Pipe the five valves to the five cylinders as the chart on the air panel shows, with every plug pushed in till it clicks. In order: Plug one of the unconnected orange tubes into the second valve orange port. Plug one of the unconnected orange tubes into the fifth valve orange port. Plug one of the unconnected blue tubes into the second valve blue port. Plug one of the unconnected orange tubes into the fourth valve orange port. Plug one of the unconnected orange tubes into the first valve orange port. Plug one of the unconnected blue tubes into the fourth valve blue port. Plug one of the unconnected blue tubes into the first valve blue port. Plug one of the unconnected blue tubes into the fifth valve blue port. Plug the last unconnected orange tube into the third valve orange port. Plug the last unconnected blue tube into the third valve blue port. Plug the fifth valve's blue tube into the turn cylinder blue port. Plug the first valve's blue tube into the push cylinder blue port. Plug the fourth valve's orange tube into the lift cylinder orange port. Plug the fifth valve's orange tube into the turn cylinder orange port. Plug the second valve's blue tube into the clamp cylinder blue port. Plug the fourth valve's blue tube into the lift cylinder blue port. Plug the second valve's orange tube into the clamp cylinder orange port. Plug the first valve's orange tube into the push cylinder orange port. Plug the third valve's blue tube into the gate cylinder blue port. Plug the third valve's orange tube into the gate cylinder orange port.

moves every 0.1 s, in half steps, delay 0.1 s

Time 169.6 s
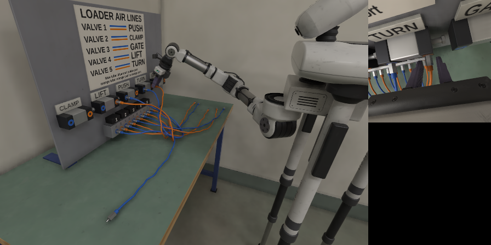C526 R459573523453586519538500592023e565564502

R503494501
R504478500
R519460503e510474498
R537450506
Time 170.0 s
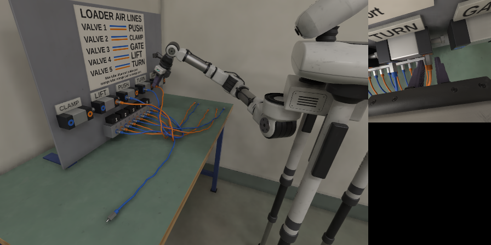C526 R460570523454587519538500592023e566562502

R560452518500506500500
R580464529500514500500
R591478544500524500500
R591488559500532500500e568492510
